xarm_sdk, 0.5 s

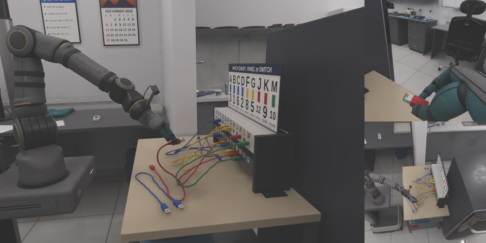R 480 -115 184, 62 11 -78, 18 -98 1, 3, tips 13 28 104, 13 51 105, 6 38 54. Base. Camera 433 -774 394, 10 97 -23, 99 -11 -3
arm.set_servo_cartesian([480.2, -115.1, 183.9, 179.5, -39.2, 10.5])
arm.set_gripper_position(35)
arm.move_thumb(12.8, 28.4, 104.0)
arm.move_index(13.0, 50.9, 104.9)
arm.move_middle(5.7, 37.6, 53.5)
base.move(0.0, 0.0, 0.0)

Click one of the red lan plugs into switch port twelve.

arm.set_servo_cartesian([528.1, -160.7, 137.4, 180.2, -38.3, 7.0])
arm.set_gripper_position(0)
arm.move_thumb(13.1, 35.5, 101.9)
arm.move_index(14.3, 43.0, 102.9)
arm.move_middle(5.8, 38.0, 53.1)
